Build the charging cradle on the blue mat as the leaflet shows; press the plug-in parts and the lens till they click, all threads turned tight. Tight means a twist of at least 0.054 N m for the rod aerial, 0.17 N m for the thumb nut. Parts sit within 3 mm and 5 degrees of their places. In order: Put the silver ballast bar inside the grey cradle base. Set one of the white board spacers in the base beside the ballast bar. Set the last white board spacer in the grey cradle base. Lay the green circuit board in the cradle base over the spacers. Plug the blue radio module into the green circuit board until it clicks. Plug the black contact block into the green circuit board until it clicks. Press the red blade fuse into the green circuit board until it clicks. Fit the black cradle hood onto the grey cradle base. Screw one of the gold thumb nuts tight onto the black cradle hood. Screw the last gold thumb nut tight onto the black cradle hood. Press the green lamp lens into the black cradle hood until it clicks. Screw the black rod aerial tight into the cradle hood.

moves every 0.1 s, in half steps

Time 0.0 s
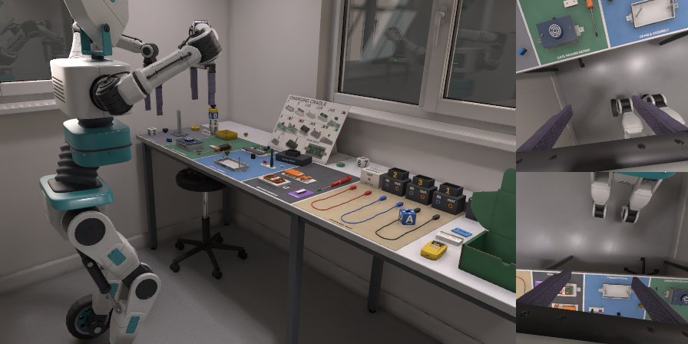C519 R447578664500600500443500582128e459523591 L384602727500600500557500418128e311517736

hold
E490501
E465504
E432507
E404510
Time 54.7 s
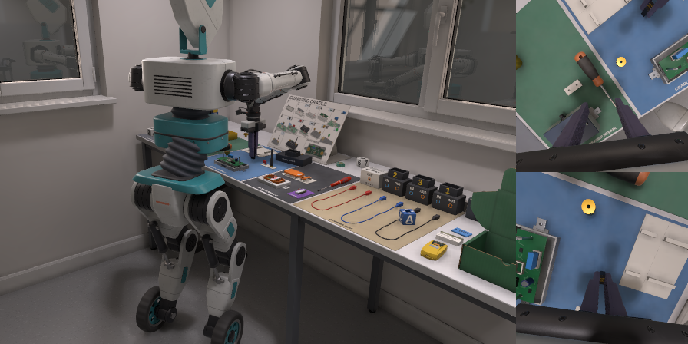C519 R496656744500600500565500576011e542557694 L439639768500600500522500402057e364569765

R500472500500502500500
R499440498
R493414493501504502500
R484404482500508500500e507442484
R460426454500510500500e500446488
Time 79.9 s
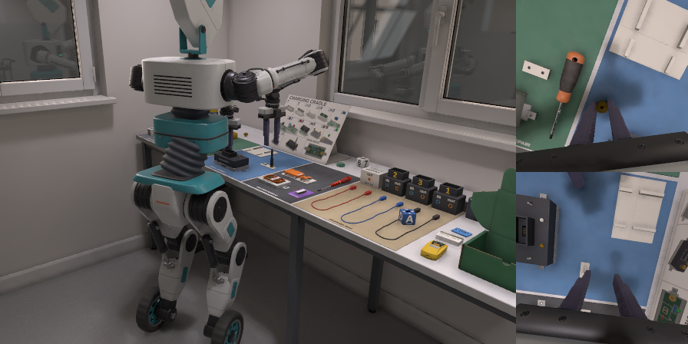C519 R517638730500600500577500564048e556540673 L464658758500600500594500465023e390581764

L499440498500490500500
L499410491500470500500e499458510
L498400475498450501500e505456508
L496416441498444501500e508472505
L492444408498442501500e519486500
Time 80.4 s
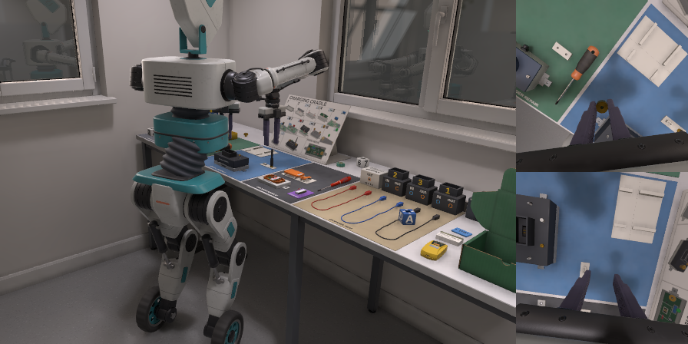C519 R517638730500600500577500564048e556540673 L463636751500600500600500498023e390572766

L490466390500442500500e527496497
L491484392500442500500
L494516423498446501500
L497544457498456501500
L498540482497474499500
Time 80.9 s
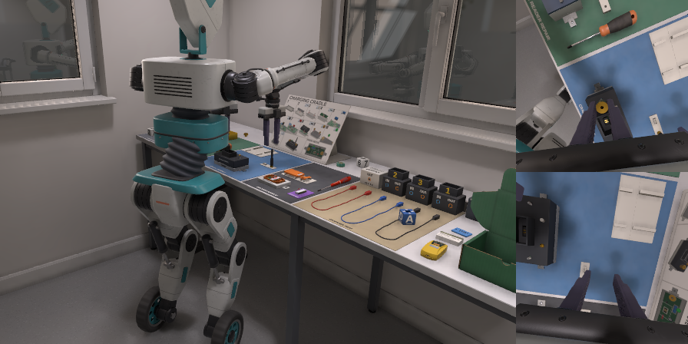C519 R517638730500600500577500564048e556540673 L461636728500600500589500546023e396575764

L500522496
hold
hold
hold
L501516502
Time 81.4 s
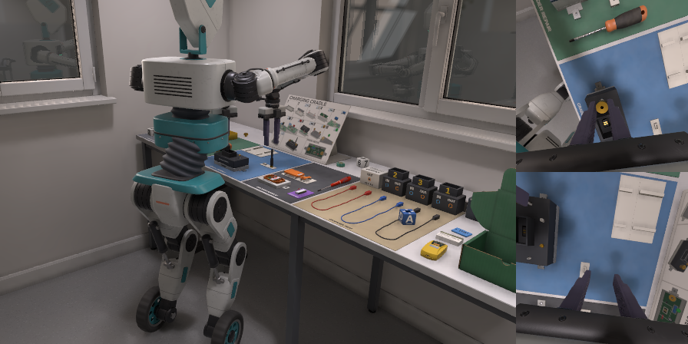C519 R517638730500600500577500564048e556540673 L461639727500600500587500550023e396577764

L501532502
L500530500
L500516500
L500508500
hold
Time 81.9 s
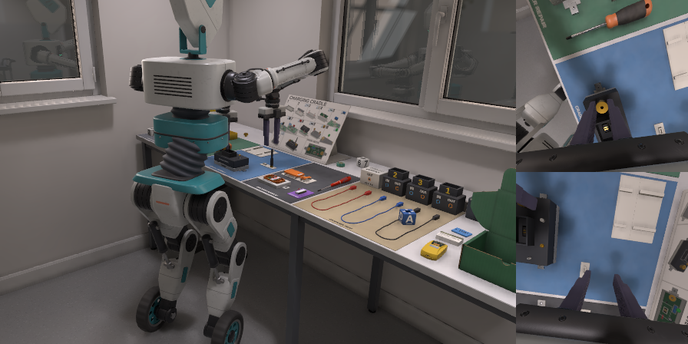C519 R517638730500600500577500564048e556540673 L461644727500600500587500550023e395580763

hold
L501502502500544500500
L501502502502588499500e505478504
L501502502502602499500
L501502502500604500500
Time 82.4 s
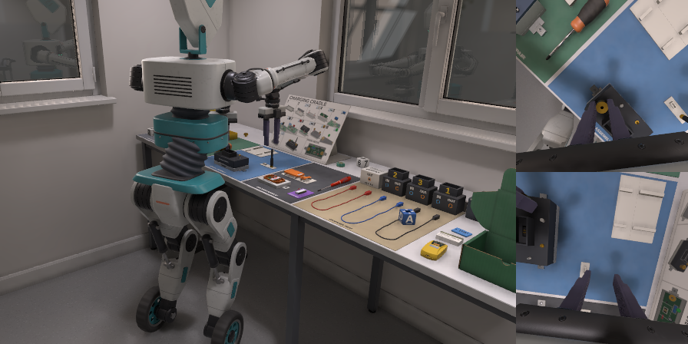C519 R517638730500600500577500564048e556540673 L462644727500600500600500500023e396577764

L499502503500604500500
L499502503500604500500
L499502503502604499500
L499502503502604499500e504480502
L499502503501604502500
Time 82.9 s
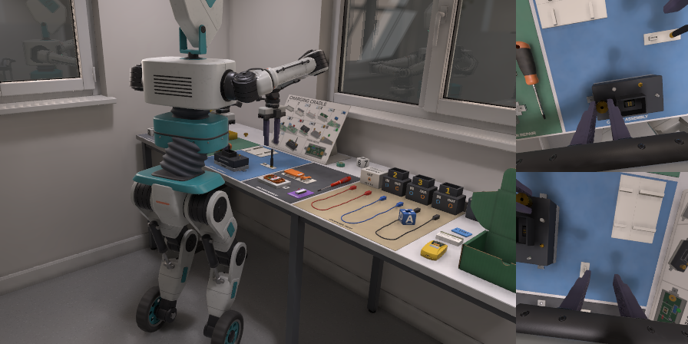C519 R517638730500600500577500564048e556540673 L462644727500600500555500417023e396573765

L499502503501604502500
L499502503502604499500
L499502503502604499500
L499502503501604502500e504482502
L498500504503604501500
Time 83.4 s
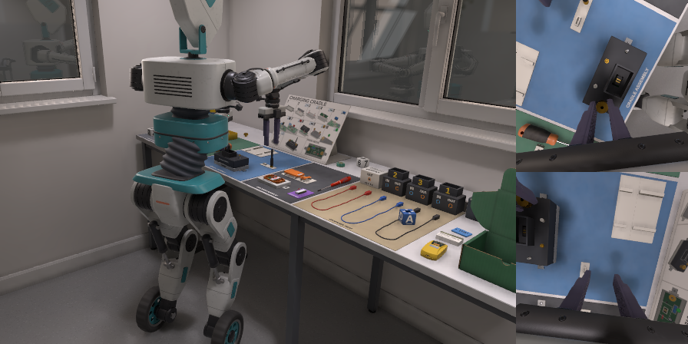C519 R517638730500600500577500564048e556540673 L462644727500600500461500408023e397569765

L498500504502604499500
L499500503500604500500
L499500503503604501500e507482500
L500500504502604499500
L500500504502604499500
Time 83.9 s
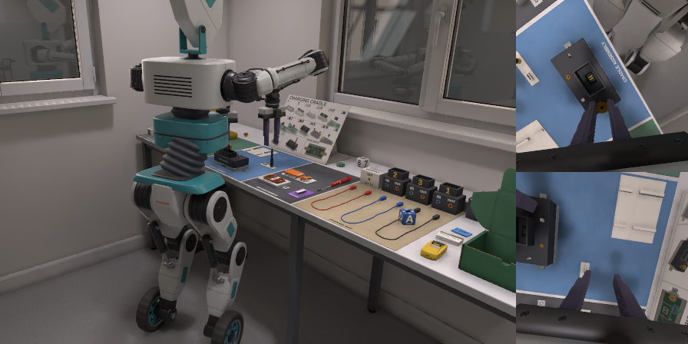C519 R517638730500600500577500564048e556540673 L462644727500600499402500482023e398565765

L500500504502604499500
L500500504502604499500
L500500504502604499500e504482500
Re497492502 L500500504502604499500
L500500504502604499500
